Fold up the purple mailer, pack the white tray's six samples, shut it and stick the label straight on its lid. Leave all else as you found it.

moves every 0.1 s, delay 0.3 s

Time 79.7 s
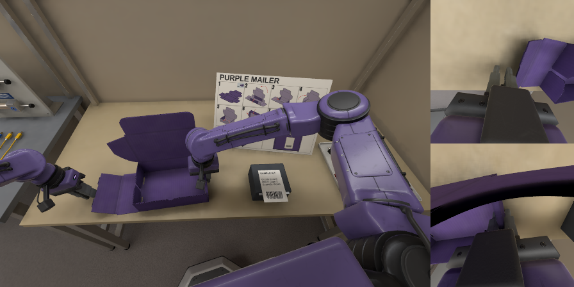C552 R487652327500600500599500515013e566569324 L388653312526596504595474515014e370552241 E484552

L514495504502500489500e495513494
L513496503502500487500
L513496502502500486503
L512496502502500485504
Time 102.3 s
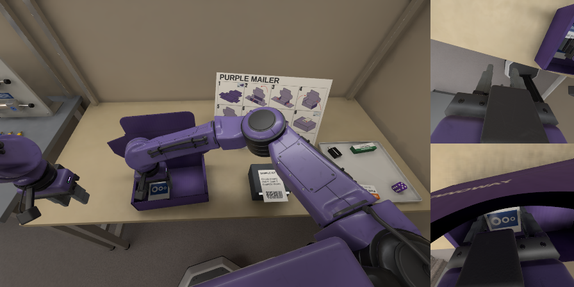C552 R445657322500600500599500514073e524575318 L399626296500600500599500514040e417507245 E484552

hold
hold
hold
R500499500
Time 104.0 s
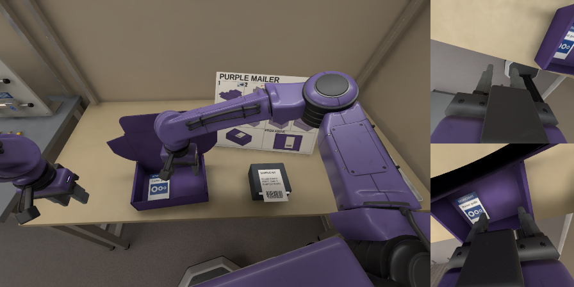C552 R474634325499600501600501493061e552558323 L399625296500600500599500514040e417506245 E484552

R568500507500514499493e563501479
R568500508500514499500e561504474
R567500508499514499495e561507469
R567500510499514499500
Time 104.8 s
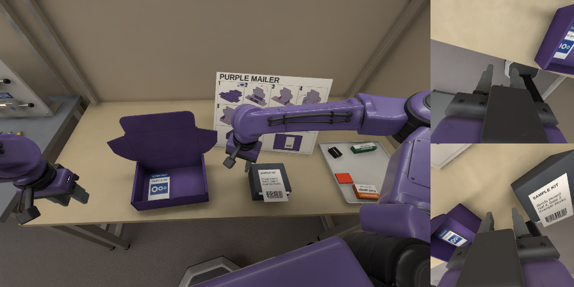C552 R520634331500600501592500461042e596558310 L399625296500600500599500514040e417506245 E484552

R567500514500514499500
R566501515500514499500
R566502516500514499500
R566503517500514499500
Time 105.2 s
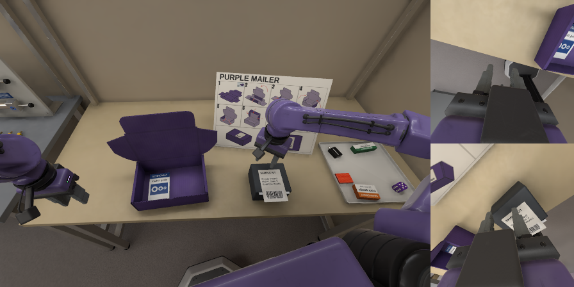C552 R543633336500600501584500446042e613563296 L399625296500600500599500514040e417506245 E484552

R566504517500514500500
R566504517500514500500
R566504517500514499500
R566503518500514499500
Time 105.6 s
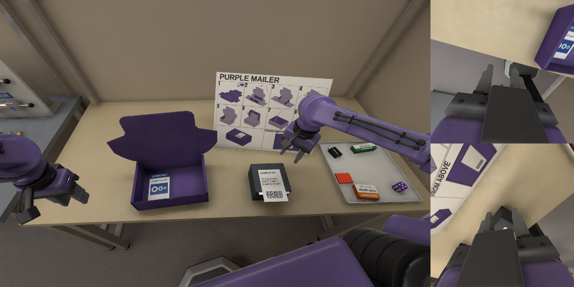C552 R565634342500600501574501433042e621570281 L399625296500600500599500514040e417506245 E484552

R566503518500514499500
R566503518500514499500
R566504517500514499500
R566504517500514499500
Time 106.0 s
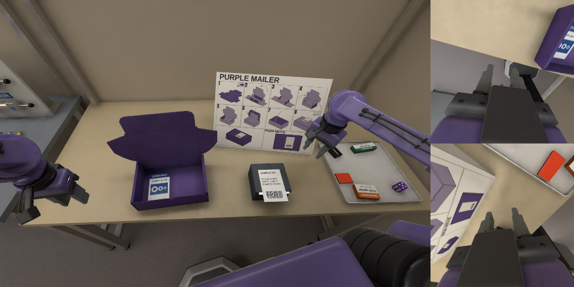C552 R588635348500600501562501421042e624575273 L399625296500600500599500514040e417506245 E484552

R566504517500514500500
R565503518500514500500
R565503518500514499500
R565503518500514499500
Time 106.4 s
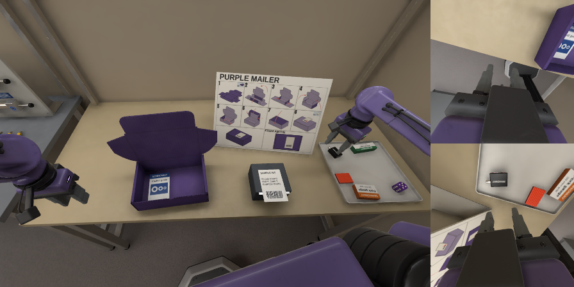C552 R611636354500600500548500412042e625576271 L399625296500600500599500514040e417506245 E484552

R565503518501514499500
R566503517501514499500
R563503516501513499500
R544501512501509499500
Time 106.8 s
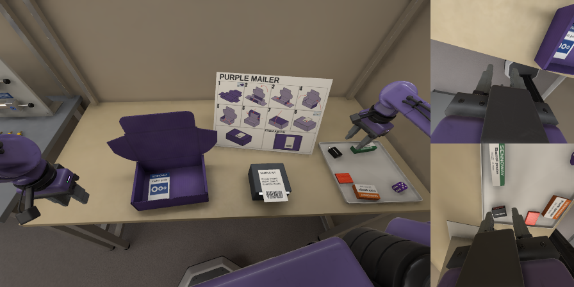C552 R633638360499600499532500405042e623573277 L399625296500600500599500514040e417506245 E484552

R523500508
hold
hold
R500499499500500499500
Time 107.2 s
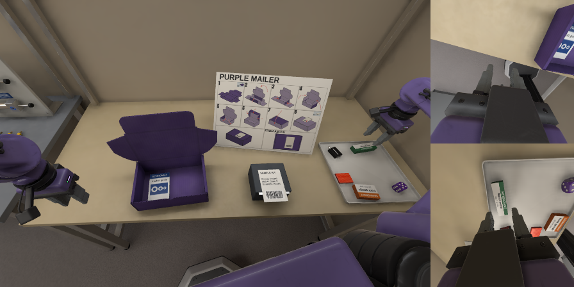C552 R652639365499600500519500402042e616568290 L399625296500600500599500514040e417506245 E484552

hold
R500500500
R500502500
R501512500
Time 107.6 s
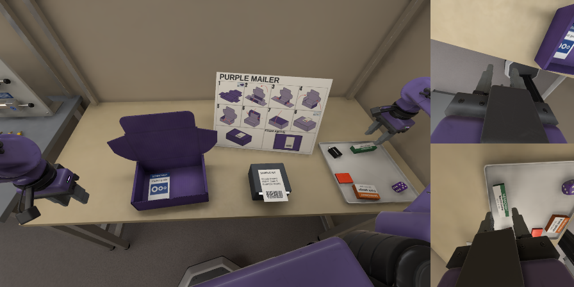C552 R653638366500600500519500402042e616568292 L399625296500600500599500514040e417506245 E484552

R502523500e495510508 Le500500500
R503533501500501500500
R502535501
R501533500
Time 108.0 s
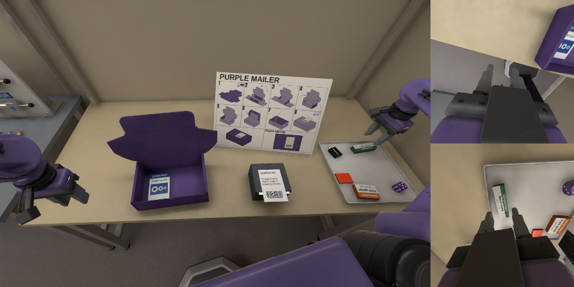C552 R653641366500600500519500402042e616568292 L399625296500600500599500514040e417506245 E484552

R500528500
R500519500
R500511500
hold
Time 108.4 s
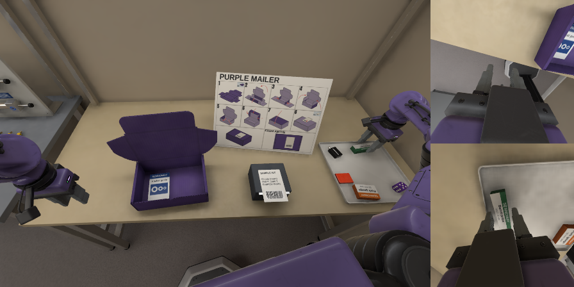C552 R653652366500600500518500402042e613573296 L399625296500600500599500514040e417506245 E484552

hold
hold
R500499500500500500460
R500500500500500500460
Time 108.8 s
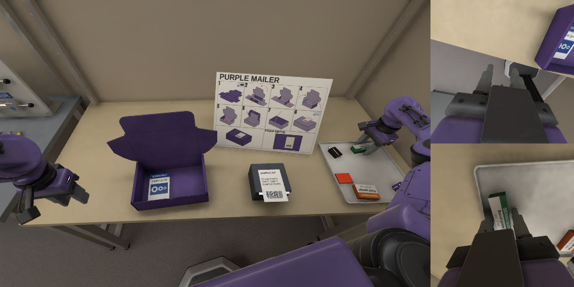C552 R653657366500600500518500402042e611576298 L399625296500600500599500514040e417506245 E484552

R500500500500500500471
hold
hold
hold
hold
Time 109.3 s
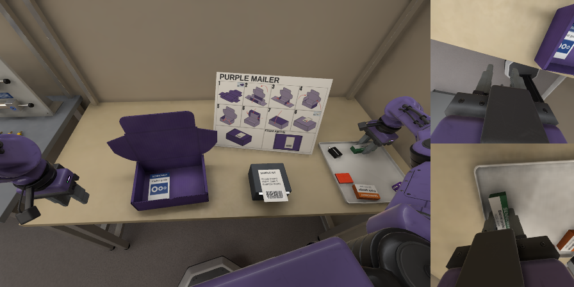C552 R653656366500600500518500402029e611576298 L399625296500600500599500514040e417506245 E484552

hold
R500489500
R499477500
R493460498500498500500
R483453495500496500500
R465461490499493500500
R448476485499490500500
R437489483499487500500
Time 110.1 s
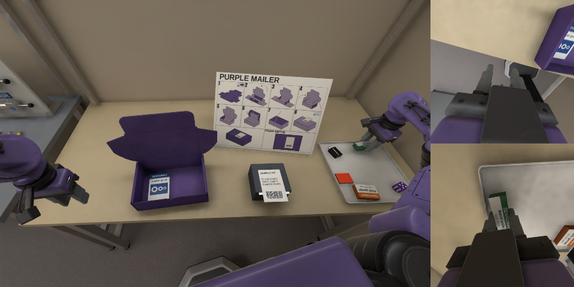C552 R653650366500600500518500402029e613572295 L399625296500600500599500514040e417506245 E484552

R433494482500486501500
R433495482499486501500
R433495481499486501500
R433495481499486501500
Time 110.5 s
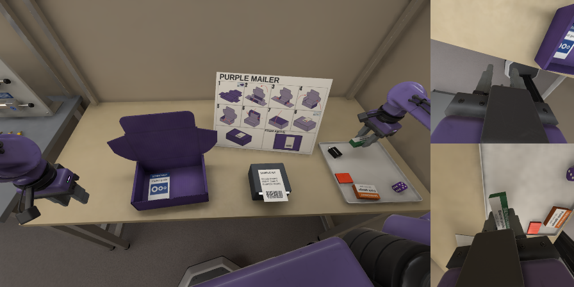C552 R638639362501600500529500404029e622572280 L399625296500600500599500514040e417506245 E484552

R432495481499486501500
R432496481499486501500
R433496481499486500500
R433496481499486500500
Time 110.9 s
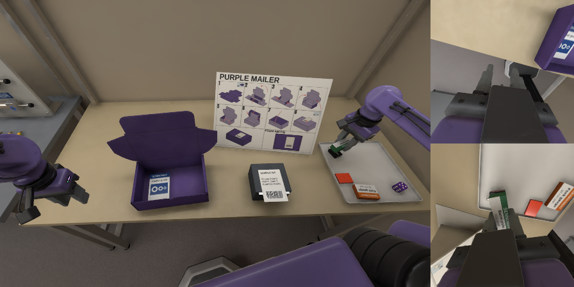C552 R615638355501600501544500410029e624576272 L399625296500600500599500514040e417506245 E484552

R433495482499486501500
R432496482499486501500
R433496481499486501500
R433496481499486501500
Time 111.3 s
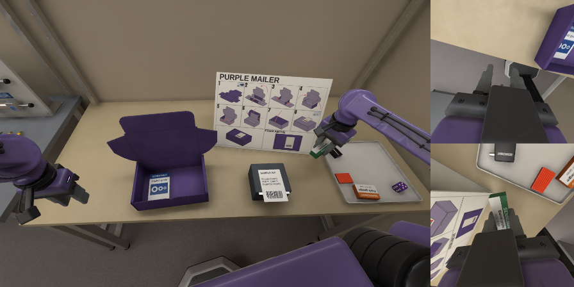C552 R592636349501600501558500419029e624576272 L399625296500600500599500514040e417506245 E484552

R433496481499486501500
R432497482499486501500e483481537
R432498482500486500500
R432500483500486501500
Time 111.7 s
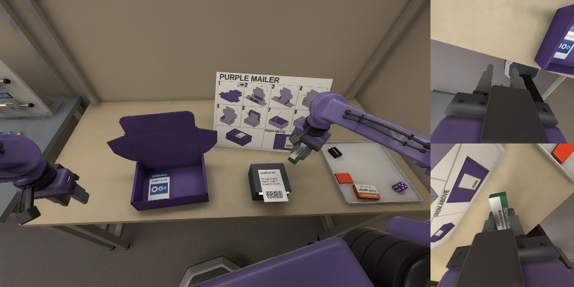C552 R569634343501600500571500430029e622572279 L399625296500600500599500514040e417506245 E484552

R432500483500486501500
R431501484499486501500
R431501484499486501500e452481545
R431501485499486501500e449486542
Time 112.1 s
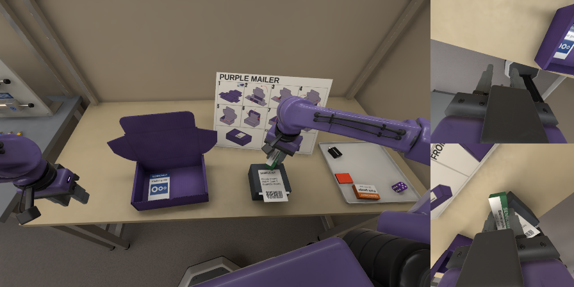C552 R546633337501600501582499443029e615565292 L399626296500600500599500514040e417506245 E484552

R431500486499486501500e446489538
R431500487499486501500e440491535
R431500489500486501500e438493530
R430500491500486501500e435498526
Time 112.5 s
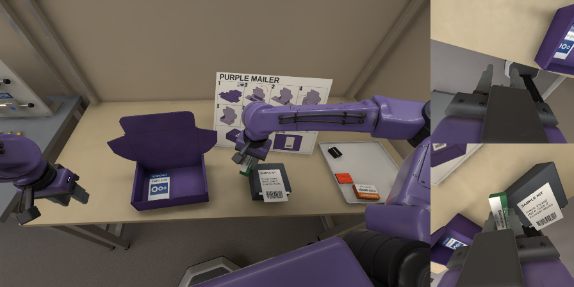C552 R522633332501600500590499457029e599557308 L399626296500600500599500514040e417506245 E484552

R429500491500486501500e435502521
R429500492499486501500e434504516
R430500491499486501500e434505510
R430500491499486501500e435507505
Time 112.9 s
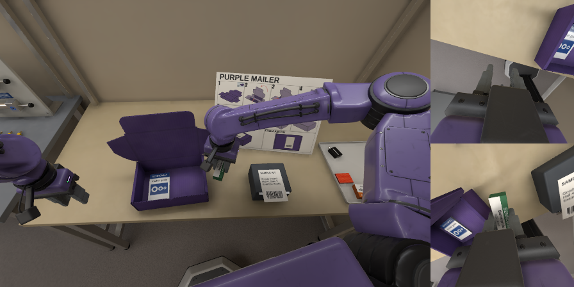C552 R499633328501600500596499473029e578554319 L399625296500600500599500514040e417506245 E484552

R430500491500486501500e435509500
R430500491500486501500e435511495
R430501492500486501500e436514490
R432507492500487501500e437518485
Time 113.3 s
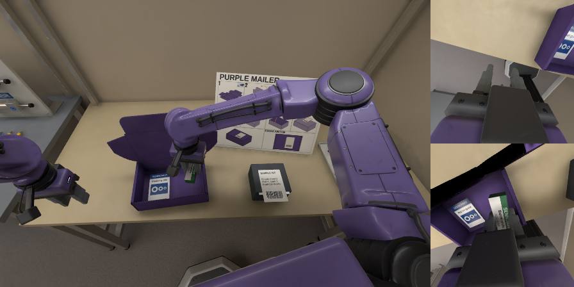C552 R475633326501600500599499489029e555556323 L399626296500600500599500514040e417506245 E484552

R438516492500488501500e442523482
R456535493500491502500e457532486
R476550495e474534491
R492553498e488531495
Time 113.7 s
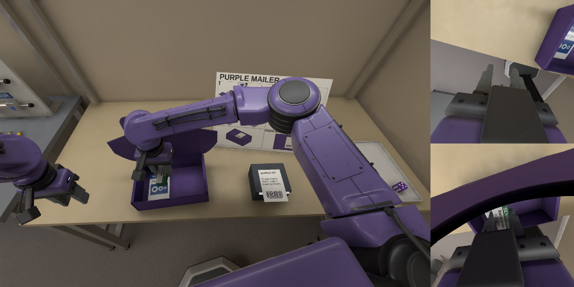C552 R451633323502600500600498506029e532560320 L399626296500600500599500514040e417506245 E484552

R498544499e494525497
R500528499
R500518498500500500500
hold
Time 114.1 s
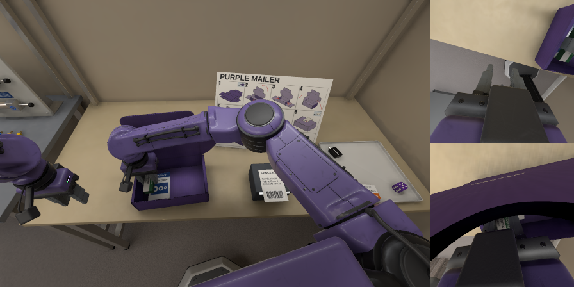C552 R440647322501600500599499513029e520570316 L399625296500600500599500514040e417506245 E484552

hold
hold
R500502500500500500511
hold
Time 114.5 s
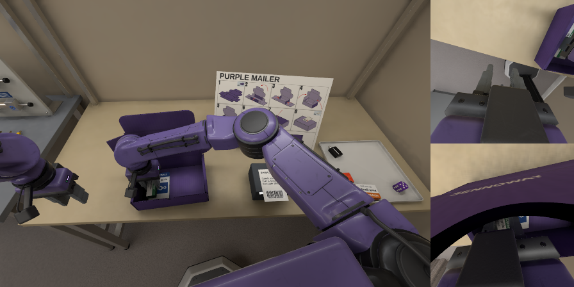C552 R440654322500600500599500513029e519574315 L399625296500600500599500514040e417506244 E484552

hold
hold
R500496499
R500476499
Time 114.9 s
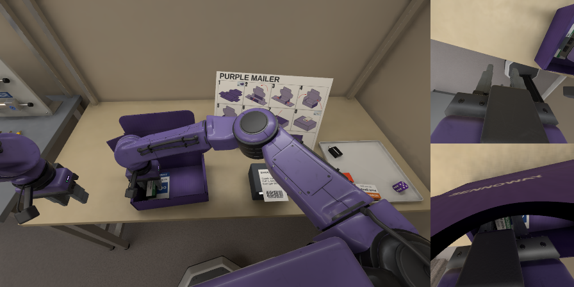C552 R440654322500600500599500513040e519574315 L399625296500600500599500514040e417506244 E484552

R502454500e506474504
R511442501e517466508
R524445502500501500504e530469512
R543463504
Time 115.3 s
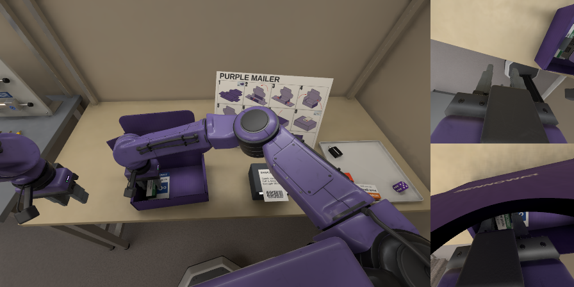C552 R440650321500600500599500513040e520573315 L399625296500600500599500514040e417506244 E484552

R558481507499502499507
R568495508499502499500e562486514
R570499507499503499508e566491510
R571501506e568497506
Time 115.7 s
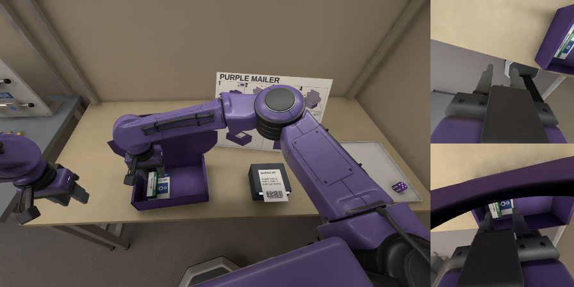C552 R449634322499600501599500513051e529562319 L399626296500600500599500514040e417506245 E484552

R571501506499503499507e568496500
R571501507e567499495
R570500507499503499508e567500489
R570500507e566503484
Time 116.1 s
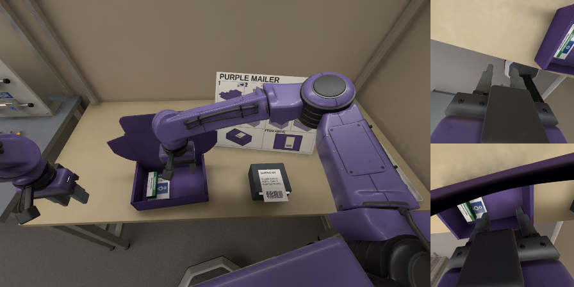C552 R473633325499600501600500510066e551558323 L399625296500600500599500514040e417507245 E484552

R571500507499503499507e565504478
R571500508500503499500e566507472
R571501509500503499505
R570501511500502499500
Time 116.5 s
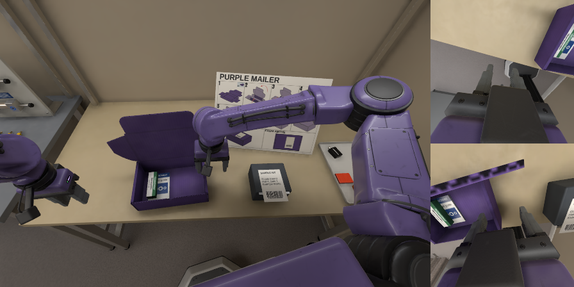C552 R497633328499600500600501507081e575558321 L399626296500600500599500514040e417506245 E484552

R569501513499502499500
R569501514499503499500
R569500514
R570500512500503499500
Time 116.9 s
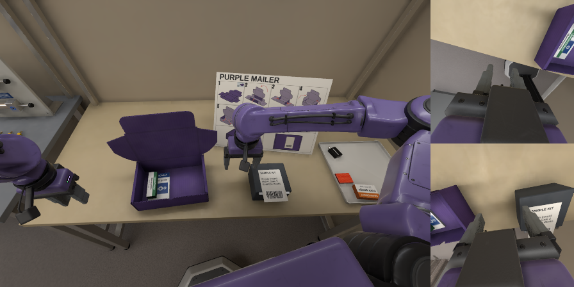C552 R521633331499600501600501504086e598561310 L399625296500600500599500514040e417506245 E484552

R570500509500502499500
R570501501500503499500
R569501494
R569501487500503499500
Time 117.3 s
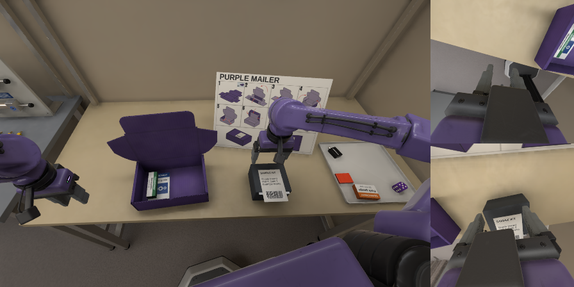C552 R545633336499600500600501501086e614565294 L399626296500600500599500514040e417506245 E484552

R569501483e516522439
R569501482499503499500
R569500481499503499500
R569500482499503499500
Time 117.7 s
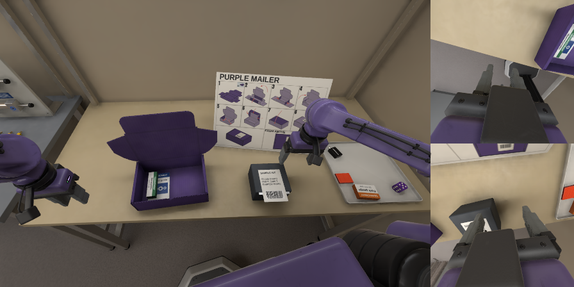C552 R568633334499600501600501498086e624574274 L399625296500600500599500514040e417506245 E484552

R568500481499503499500
R569501481
R569501481500503499500
R569501481e493513469
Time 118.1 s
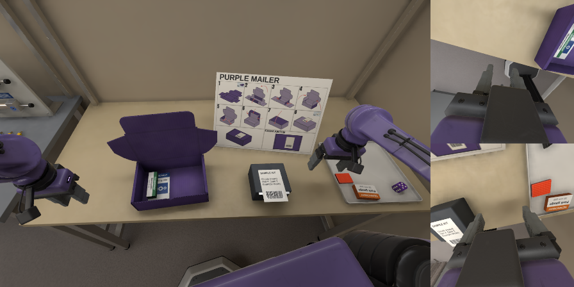C552 R592633329499600501600501495086e627580254 L399626296500600500599500514040e417506245 E484552

R568502482500503499500e493513475
R562511483e493514482
R552519486499502499500e494513489
R533519490
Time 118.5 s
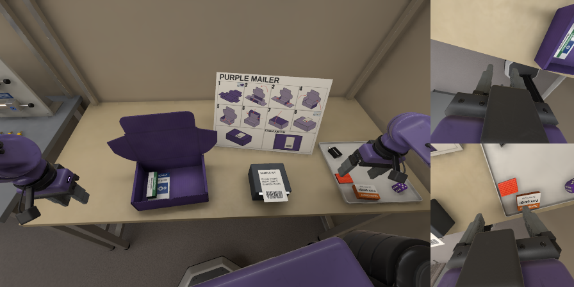C552 R615633322499600501600501492086e625585240 L399625296500600500599500514040e417506245 E484552

R517511495
hold
hold
hold
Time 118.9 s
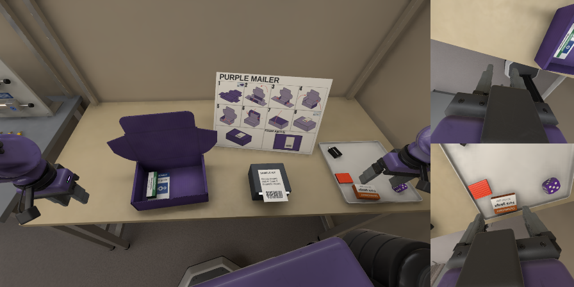C552 R631638318499600500600501491086e623589235 L399625296500600500599500514040e416506245 E484552

R498500492500499500500
R496500486500498500500
R496499486
hold
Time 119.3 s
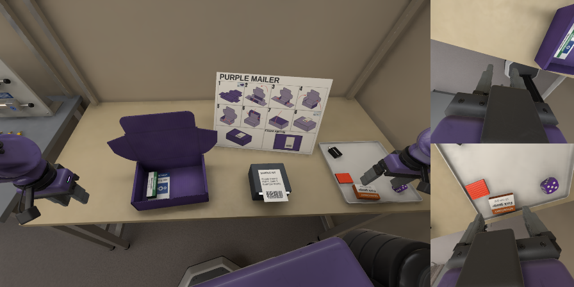C552 R632639318500600500600500490086e623590235 L399626296500600500599500514040e417506245 E484552

hold
hold
hold
R500512498500499500500
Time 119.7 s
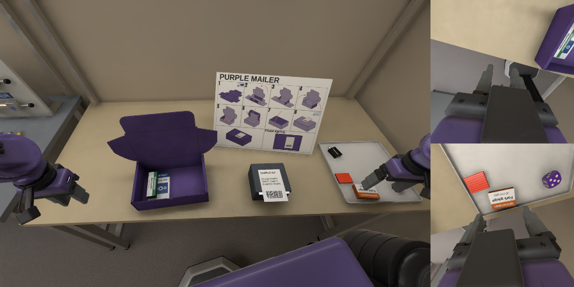C552 R631638314500600500600500492086e622590231 L399625296500600500599500514040e417506245 E484552

R500524497500497500500e495513497
R500534497
R500535499
R500533500
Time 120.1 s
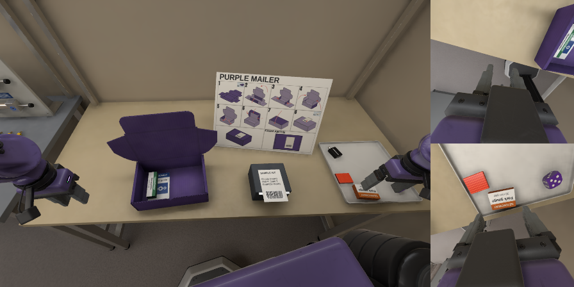C552 R631640314500600500600500493086e622590231 L399626296500600500599500514040e417506245 E484552

R500529500e495512500
R500520500
R500511500
hold
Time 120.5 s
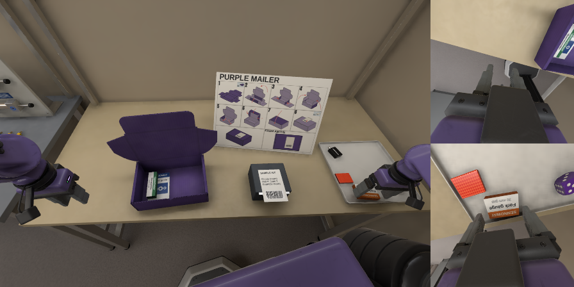C552 R631652313500600500600500495086e620595230 L399625296500600500599500514040e417506245 E484552

hold
hold
R500500500500500500460
R500500500500500500460
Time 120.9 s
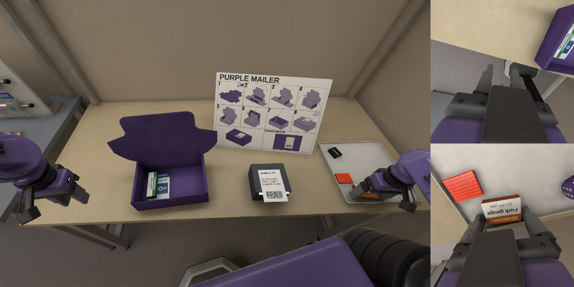C552 R631657313500600500600500495086e619598230 L399626296500600500599500514040e417506245 E484552

R500500500500500500460
R500500500500500500490
R500500500500500500490
R500500500500500500490
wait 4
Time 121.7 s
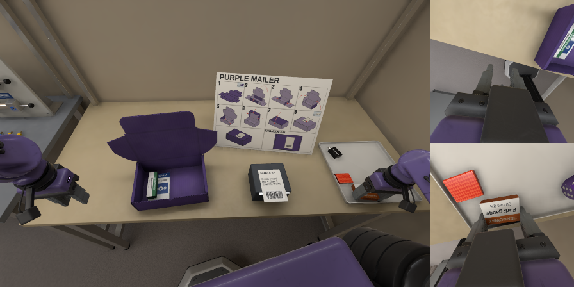C552 R631657313500600500600500495069e619598230 L399626296500600500599500514040e417506245 E484552

R500489500
R499477500
R493460502e506486500
R483453505500499500500e508482504
R465460511e509482510
R449475516499498500500e510483517
R438488520499498500500e511485524
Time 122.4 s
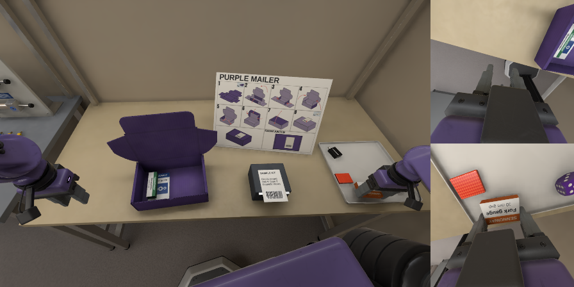C552 R631650313500600500600500495069e620595230 L399626296500600500599500514040e417506245 E484552

R435493521500497500500e511485529
R434494521e510486535
R434493521500497501500e509486541
R434493521
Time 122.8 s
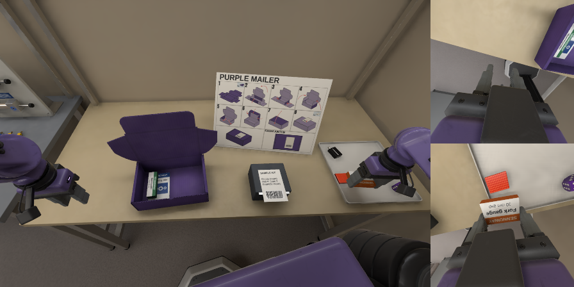C552 R616639318501600500600499497069e623589235 L399626296500600500599500514040e417506245 E484552

R434494521500498501500
R434494521500498501500
R434494521501497501500
R434493521
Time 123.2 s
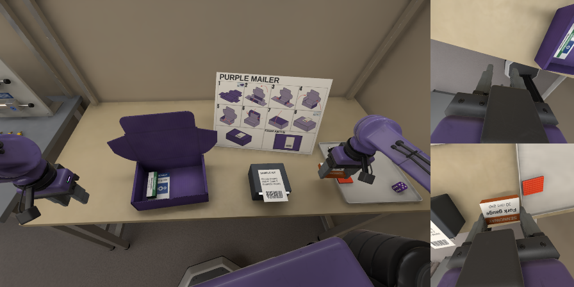C552 R593637325501600499600499500069e626584249 L399625296500600500599500514040e417506245 E484552

R433493520501498501500
R432494515500498501500
R432495509500497501500
R432497499
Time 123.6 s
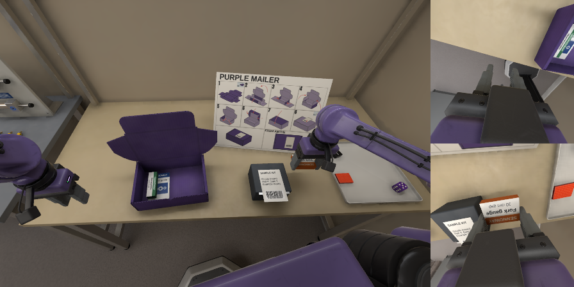C552 R570635332501600500600499502069e625576270 L399625296500600500599500514040e417506245 E484552

R432498492501498501500
R432499487501498501500
R432499486501497501500e455482545
R432499487e450486543
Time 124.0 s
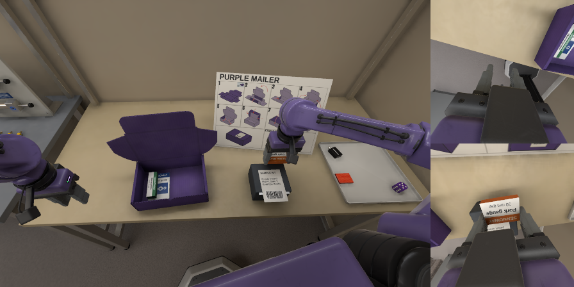C552 R547634336501600499600499505069e616566291 L399626296500600500599500514040e417506245 E484552

R431499488500498501500e446487540
R431499493500498501500e442487536
R430498497500497501500e437490532
R430498501e434495527
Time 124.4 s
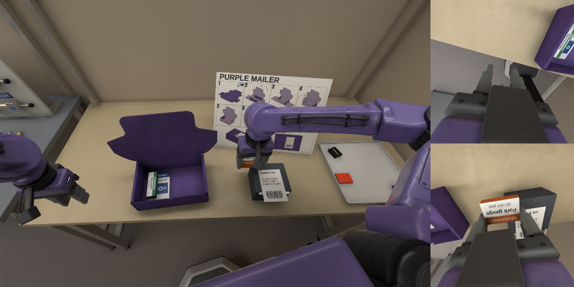C552 R524634331501600500600499508069e601559307 L399625296500600500599500514040e417506245 E484552

R430498503500498501500e435496521
R430498504501498501500e433500516
R431499504501497502500e435501510
R435509503e438511507
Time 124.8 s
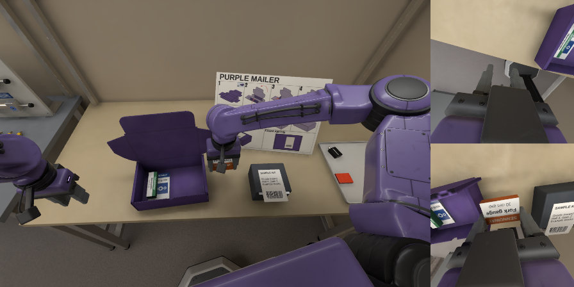C552 R500633329501600499599499511069e579556319 L399626296500600500599500514040e417506245 E484552

R443521503
R462540503501499501500
R481553502e476533502
R496553501
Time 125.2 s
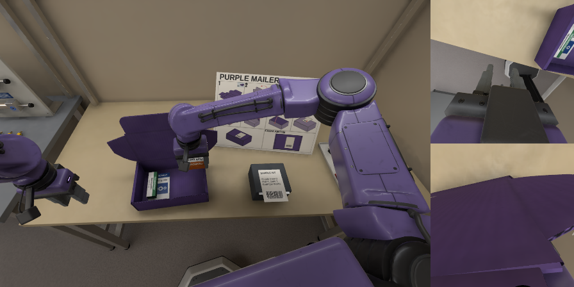C552 R476634330501600499599499513069e556556323 L399626296500600500599500514040e417506245 E484552

R500542501
R501527502
R500516501
R500507500
